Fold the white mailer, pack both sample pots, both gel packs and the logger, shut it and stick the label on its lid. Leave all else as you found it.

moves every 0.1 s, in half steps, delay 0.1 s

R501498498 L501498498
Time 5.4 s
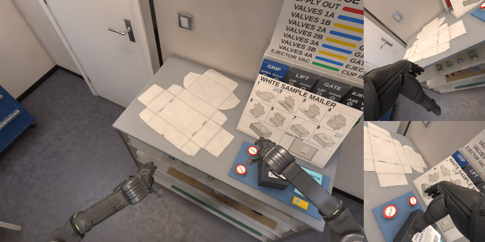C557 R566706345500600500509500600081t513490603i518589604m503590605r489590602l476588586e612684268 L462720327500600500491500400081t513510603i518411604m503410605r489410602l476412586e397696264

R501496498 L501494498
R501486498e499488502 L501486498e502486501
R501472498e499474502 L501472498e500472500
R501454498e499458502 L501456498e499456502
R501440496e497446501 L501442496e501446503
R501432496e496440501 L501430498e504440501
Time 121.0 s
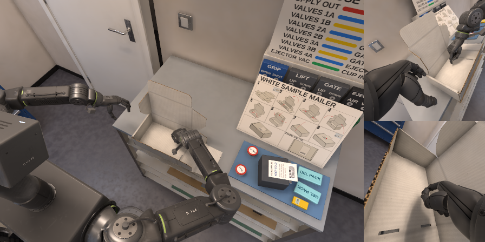C557 R485744381500600501450499586000t527566579i523578606m504533553r492532549l481531546e524684293 L424707396520596482417507444055t513493604i517428605m503423605r489422602l477421590e321659377

R532390460500518500500i500510498 L598538447518534521500t500493500i500505500m500511500r500512500l500509501
R548394451500518500500i501507497 L608548467519534518500i500504500m500505500r500505500
R575416446502512501500i501505498e537448428 L611556483519534511500t500497500i500502500m500501500r500504500l500506500e630522547
R601444445501506503500 L612560492521534508500t501486497i500508499m500503499
R621470448503498503500 L608568497519532505500t500498500i500501500m500501500
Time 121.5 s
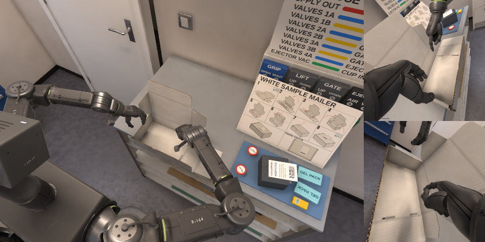C557 R494725373500600501459499591000t527566579i524591602m504533553r492532549l482531546e531675284 L442716389504600491406500465037t513485604i517436605m503435605r489435602l477433592e342662388

R631488450505494504500 L596576499518528504500t500503500m500501500
R635496451506492502500 L571590498512522502500
R627500455506492502500 L545602499508514501500
R593500466504494501500 L520612499
L507612498e528558487
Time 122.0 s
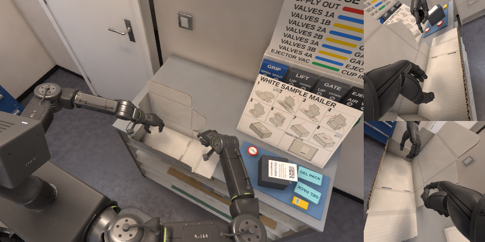C557 R520723364498600504455495589000t527566579i524592602m504533553r492532549l481531546e535670270 L458733389500600500402500481036t513485604i517437605m503436605r489436602l477434592e362669391

L498600499e520550486
L496582501
L496560501
L496544499
L496526499
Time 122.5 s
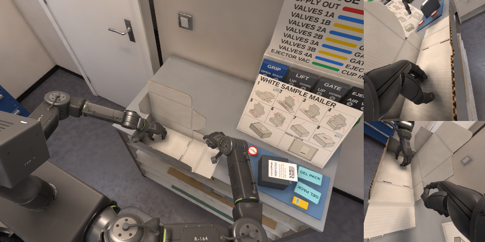C557 R524723363497600505454494589000t527566579i524592602m504533553r492532549l482531546e535670267 L459750389500600500402500482036t513485604i517437605m503436605r489436602l477434592e366678389

hold
Lt500499501
Li501499501
Li501498501
Lt501499501
hold
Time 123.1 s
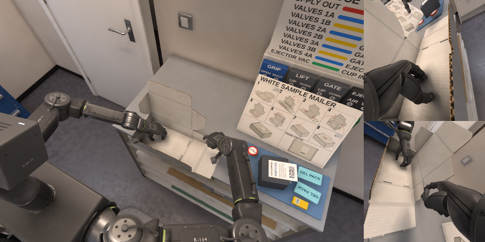C557 R524723362497600505454494589000t527566579i524592602m504533553r492532549l481531546e535670268 L459750389500600500402500481036t513485605i517437605m503436605r489436602l477434592e366679389

hold
hold
R499500502 Li501497500
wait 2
R524512534502494501500
R547526564504488501500
R559544583506484502500
R553560583506484502500
R528576563504486501500 Lt501500500
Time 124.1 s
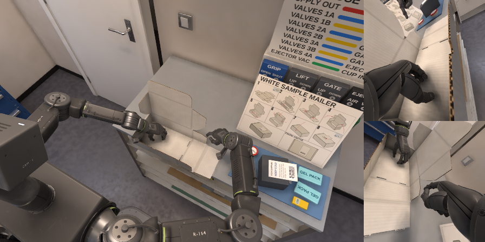C557 R529726370496600506450493586000t527566579i524592602m504533553r492532549l481531546e533674277 L459750389500600500402500481036t512485605i518436605m503436605r489436602l477434592e367679389

R505584540502488501500e466540569 L496518499
R479578516501492498500e479530535
R463562497498496495500
R453534477491500490500 Li500497501
R449506458487506489500 Lm500500501
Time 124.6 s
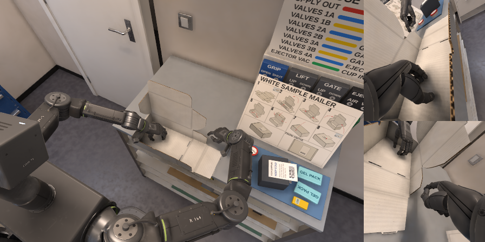C557 R530741378495600507444492582000t527566579i524592602m504533553r492532549l482531546e528681289 L459750389500600500402500481036t512485604i518437605m503437605r489436602l477434592e367679389

R445490448488512491500
R437486445492518497500
R427488454496524499500
R419488464497530501500
R414488479499536502500 Lm501499500
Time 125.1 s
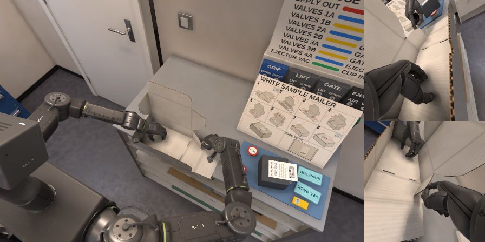C557 R520741369501600500451500587000t527566579i524592602m504533553r492532549l481531546e532677278 L459750389501600500402501481036t512486604i518437605m503437605r489436602l477434592e366679389

R411488493499538502500 Li500496501
R410492508501542503500i501501499 Lt501498501i499496501
R414494520501544503500
R422498527502546501500 Lm499500500
R432498535502546501500 Lt502499500i500496500
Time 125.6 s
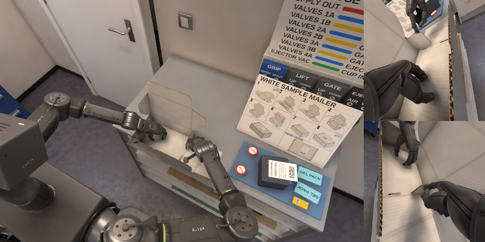C557 R503739367500600499475501597000t527566579i524591602m504533553r492532549l482531546e532677276 L459750389501600500402501482036t512485605i517437606m504436605r489436602l477434592e366679389

R443498541502548501500
R452498544502546501500
R464498546502538501500e473526556
R479498541500526500500 Lt503499500
R504498506500502500500
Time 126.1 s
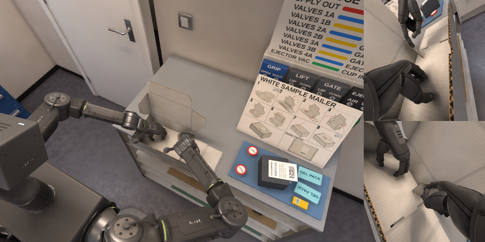C557 R492739374500600500505500600000t527566579i524591602m504533553r492532549l482531546e527685285 L459750389500600500402500482036t512485604i517437605m503436605r489436602l477434592e367679389

R528498465500480500500
R545494429500466500500
R558488411500462500500 Li500496500
R565470409500464500500 Lt503499501m501500500
R568452412500468500500
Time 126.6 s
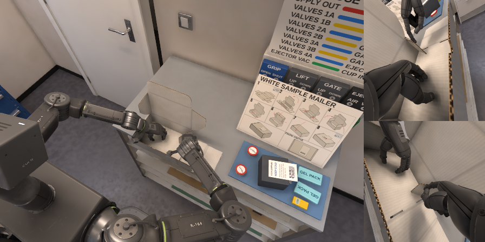C557 R496738368500600500496500600000t527566579i525592602m504533553r492532549l482531546e530681279 L459750389501600500402501482036t512485604i518436605m503436605r489436602l477434592e366679389

R565438411502470501500
R557436404504472501500
R533452391506478502500 Li500498501
R509474377509482503500
R488504376511488504500 Li500499501m499500501
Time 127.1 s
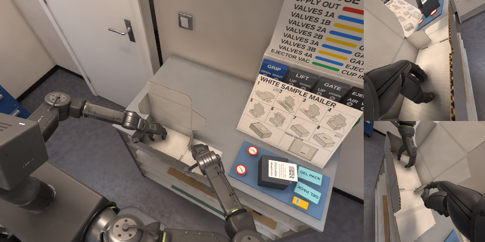C557 R508728350500600502476498597000t527566579i525593601m504533553r492532549l482531546e535668257 L459750389500600500402500482037t513485605i518435605m504436605r489436602l477434592e367679389

R477528383515490505500 Lm499500500
R476556415515494505500
R478576449515496505500
R480582486509502505500 Li500499500
R482576515503508503500
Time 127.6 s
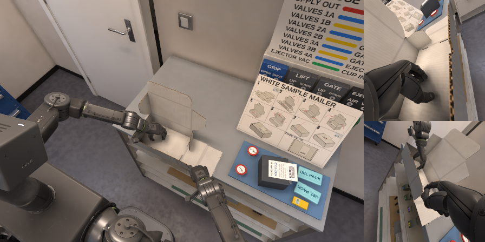C557 R505733331497599512471488595000t527566579i525593601m504533553r492532549l482531546e531662239 L459750389501600500402501482036t512485605i518435606m503436605r489436602l477434592e367679389

R493548542496514501500
R502518565490518498500e511538564 Lt503499500
R503494578486516497500e512530572
R495480583485512495500i499499501
R479472582483506494500 Li500499500
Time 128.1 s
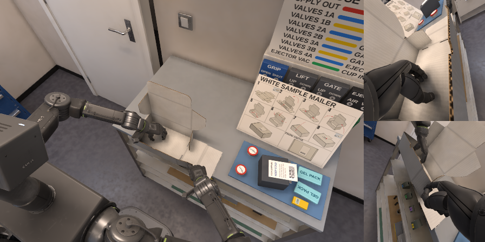C557 R504743338497599510479490597000t527566579i525592602m504533553r492532549l482531546e533669248 L459750389500600500402500482037t512485605i518436605m503436605r489436602l477434592e367679389

R464470576482498496500 Li500500499
R447472568484492496500i500503499
R436478558486486497500 Li500501500
R425486541492484497500 Lt502498500i500499500
R420492522496482499500i501504498 Lt501494499i500502500m500501500
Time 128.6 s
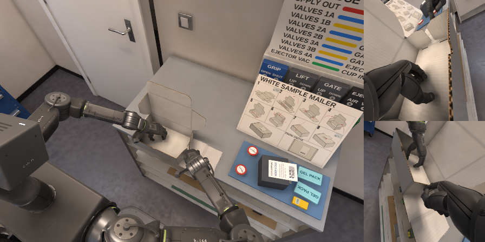C557 R497738352500600499478501597000t527566579i523590603m504533553r492532549l481531546e534674265 L459750389500600500402500482037t512486604i518436605m503436605r489436602l477434592e367679389

R427498503i502504498 Lt501489499i500504500m500502500
R443500492 Lt501487498i500505500m500503500
R487502495502496501500 Lt501486498i500506500
R532500505506500502500 Lt501488499
R565496513506506502500i501500500 Lt501493499i500505500
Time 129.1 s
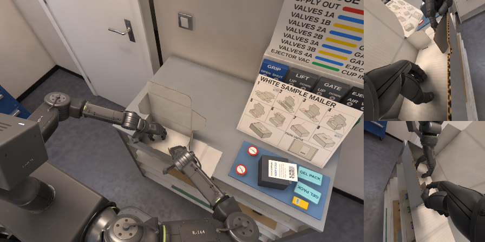C557 R485737354501600497470503595000t527566579i524594601m504533553r492532549l482531546e532678272 L459750389500600500402501481032t512482604i518435605m503439605r489436602l477434592e366679389

R581486512506512502500 Lt500502500m500499500
R582472498508516501500 Lt500504501i500502500
R579456482510516502500i500499501 Lt500505501i500501500m500498500
R573446463514514503500i499498501 Lt500505501
R565442456514510503500 Lt500506501
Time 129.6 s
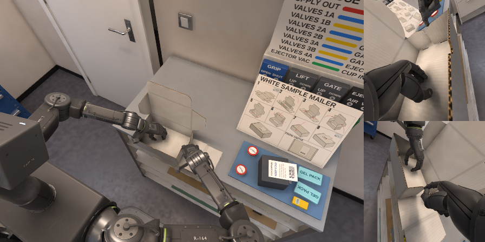C557 R499734355499600502477498597000t527566579i525594601m504533553r492532549l482531546e534673265 L460750389502600500402502481026t513476603i518438605m503439605r489436602l477434592e366680388

R545456463512506502500 Li500500501m500499501
R525474479506504500500 Lt500507502
hold
R501496498
hold
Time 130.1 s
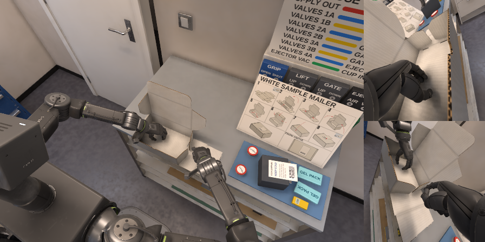C557 R508726349498600509482491598000t527566579i524592602m504533553r492532549l481531546e534667253 L460750389502600501402502481027t513477603i517438605m503438605r489436602l477434592e366680388

hold
R490514479504514499500 Li500499500
R483526460511528498500 Lt500507501
R476536442516538497500
R472538437518542498500
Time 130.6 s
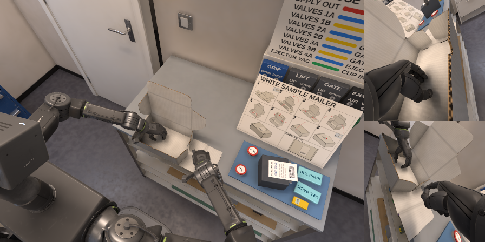C557 R507728345500599512490488599000t527566579i524592602m504533553r492532549l482531546e534667250 L460750389501600500402501481027t513477603i517438605m503438605r489436602l477434592e366680388

R471538434520544499500
R470538436520544497500
R471538438520544497500
R471540440520544497500
R472546449523544496500
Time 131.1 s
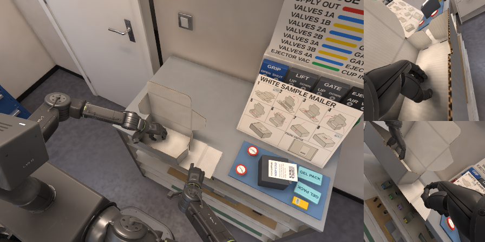C557 R502736333507597523519476595000t527566579i524592602m504533553r492532549l482531546e531669241 L460750389502600501402502481027t513477603i517438605m503438605r489436602l477434592e366680388

R471554457524544494500e484566509
R469566474524544492500e477592523
R466578488525542490500
R466590507526540488500e445634535
R466596522524536487500e425642530
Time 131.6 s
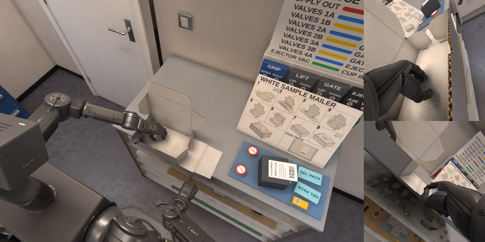C557 R497749326520592534544461581000t527566579i524592602m504533553r492532549l482531546e527682243 L460750389502600501402502481027t513477603i517438605m503438605r489436602l477434592e366680388

R472588541519530488500e415632524
R481574553514524490500e416614520
R494546564e429584519
R504520565e450556516
R510486548500498500500e477522500
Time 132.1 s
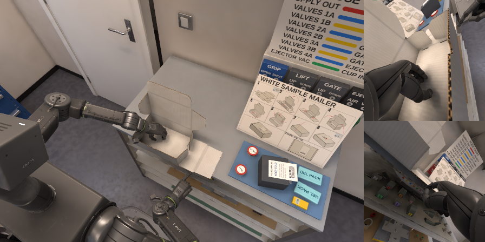C557 R494763335532586540554449567000t527566579i524592602m504533553r492532549l482531546e513706248 L460750389502600501402502481027t513477603i517437605m503438605r489436602l477434592e366680388

R512460526497490501500e504492484
R516444510492478504500i501502499e532460476
R516442504490466505500
R514444503487458506500
R509446505486454508500
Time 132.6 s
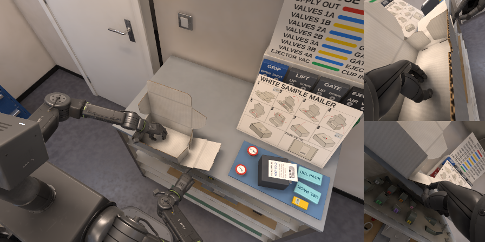C557 R496756339526588540547453575000t527566579i524587604m504533553r492532549l482531546e513705246 L460750389502600501402502481027t513477603i517437605m503438605r489436602l477434592e366680388

R505446508486454508500i501506498
R503450510485452507500i501507498
R500454513485452505500i501508497
R496458516483452505500i500508497
R491460520483452505500i500507497
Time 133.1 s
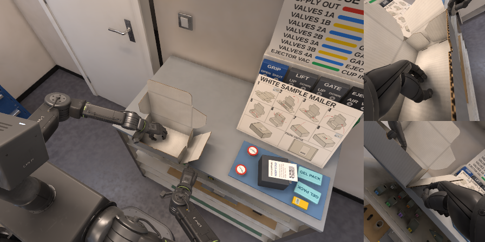C557 R497748341510593536523463590000t527566579i524590603m504533553r492532549l481531546e524690244 L460750389502600501402502481027t513477603i517437605m503438605r489436602l477434592e366680388

R488462521483454505500i501507497
R487466523484454503500
R489466526487452502500i501503499
R494458523493452502500i501501499
R501444520502452501500i502501499
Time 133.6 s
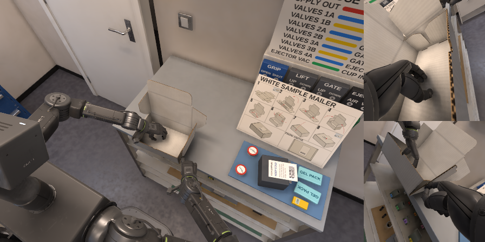C557 R494741345498597526493474596000t527566579i523596601m504533553r492532549l481531546e530680248 L460750389502600501402502481027t513477603i517437605m503438605r489436602l477434592e366680388

R510428514511454504500
R510418512518458504500i503501500
R498420518515466505500
R479432529509474503500
R458460538496480499500e512484555
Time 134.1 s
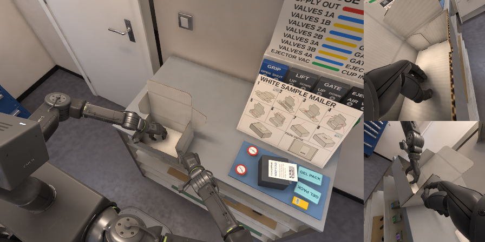C557 R495728348489594531467467589000t527566579i525593602m504533553r492532549l481531546e533668249 L460750389501600501402502481027t513478603i517437605m503438605r489436602l477434592e366680388

R444490543483482494500
R442518543473486488500
R445540540464488483500
R457554531461492479500
R471552521461494479500i501502499
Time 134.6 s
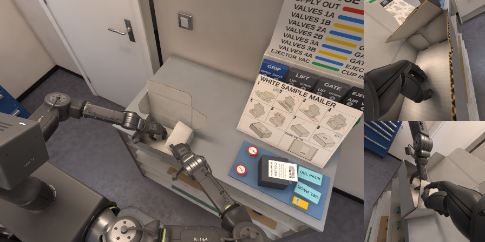C557 R486728355491598516456482588000t527566579i525594601m504533553r492532549l482531546e535668264 L460750389502600501402502481027t513478603i517437605m503438605r489436602l477434592e366680388

R492508505481498489500
R512456491504502501500i500500499
R541426476522504510500
R568422465527502512500i499498500
R594440460524498509500i499499500
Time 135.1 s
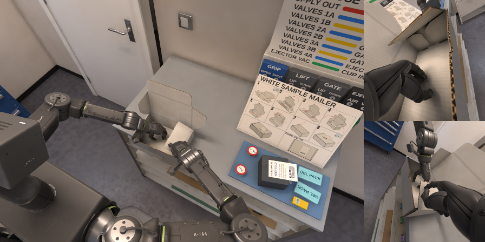C557 R487725355494599511455487588000t527566579i525595600m504533553r492532549l482531546e535667269 L460750389502600501402502481027t513477603i517437605m503438605r489436602l477434592e366680388

R609460463518496502500i499499500
R618488469511492493500i500499501
R622508476504488484500i500498501
R622524481499486478500i500499501
R617528483498484476500
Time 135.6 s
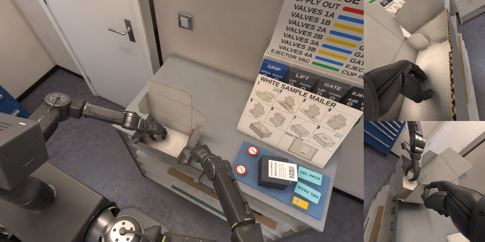C557 R509721349495598520450480585000t527566579i524592602m504533553r492532549l482531546e535661252 L460750389502600501402502481027t513477603i517437605m503438605r489436602l477434592e366680388

R585522489
hold
hold
hold
hold
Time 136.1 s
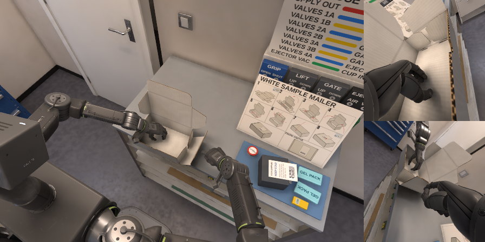C557 R522724347503598519444485582000t527566579i524592602m504533553r492532549l482531546e535662250 L460750389502600501402502481027t513477603i517437605m503438605r489436602l477434592e366680388

R498500499501500498500
hold
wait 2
Rt500494507i499500501m500499504r500499501
Rt498477520i497499502m500500520r500496509l501498503
Rt492448526i495498502m500522544r499508539l501498522
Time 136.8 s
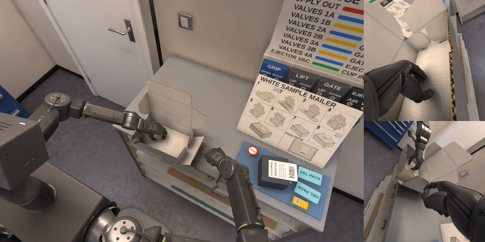C557 R522724347503598520444485582000t527565581i524592602m504533554r492532549l481531546e534662250 L460750389502600501402502481027t513477603i517437605m503438605r489436602l477434592e366680388

Rt489439517i495497501m499550545r497535551l498518542
Rt488448504m499548528r498558539l494551537
Rt492470497i498499500m499531507l493554518
Rt496486497m500516500r500524500l498538497
Rr500511498l500513495
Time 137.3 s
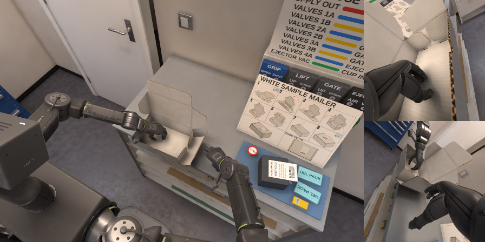C557 R522724347503598520444485582078t514495605i518589604m503580606r489579604l477572592e534662250 L460750389502600501402502481027t513477603i517437605m503438605r489436602l477434592e366680388

Rl501506497
hold
hold
hold
R487506519502486494500
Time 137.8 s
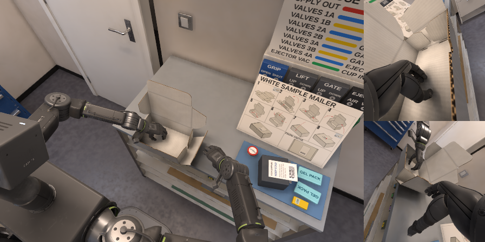C557 R522724347503598520444485582081t513490603i518589604m504589606r489590602l477588586e534662250 L460750389502600501402502481027t513477603i517437605m503438605r489436602l477434592e366680388

R474510535505472491500
R459512547508464490500e507512556
R450506550507468492500
R443498545504476495500
R436494542503482497500
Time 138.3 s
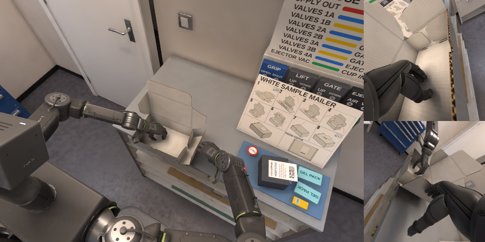C557 R517726354504597524430486570081t513490603i518589604m504589606r489590602l477588586e535664257 L460750389502600501402502481027t513478603i517437605m503438605r489436602l477434592e366680388

R432494539501486498500
R431496539500488500500
R431502539500488500500
R431508539500486500500
R433520537500488500500
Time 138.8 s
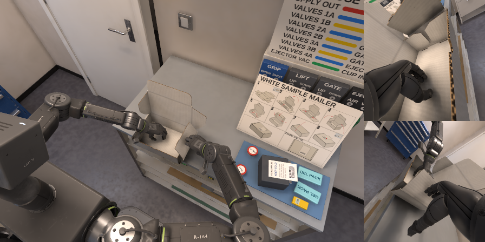C557 R504725361502597524424486563081t513490603i517589604m504589606r489590602l477588586e536665267 L460750389502600501402502481027t513477603i517437605m503438605r489436602l477434592e366680388

R436530534500488500500i501500500
R444544531
R454554526500492500500e487528548
R467564520500488500500i501499500e485534541
R479568516501482498500i501499500m500501500e483536541
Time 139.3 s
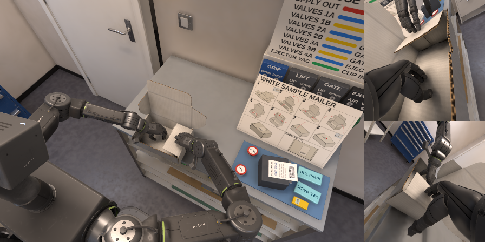C557 R493732368500597525419486557081t513490603i518588604m503589605r489590602l477588586e534670278 L460750389502600501402502481027t513477603i517437605m503438605r489436602l477434592e366680388

R490552511501484498500i501498501
Ri500496502
R497514503i500494502
Ri500494502
Ri500495501
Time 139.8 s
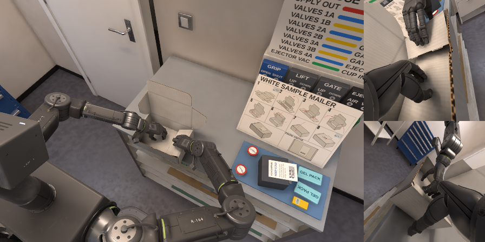C557 R491740370499597525415486551081t513490603i518586605m503590605r489590602l477588586e532674282 L460750389502600501402502481027t513477603i517437605m503438605r489436602l477434592e366680388

hold
hold
R503506503498496495500t499509501i500498501m500495500r500495500l500496502
R506510507493494489500i500500501
R507514509492492486500t500508501m500496500r500496500l500496502
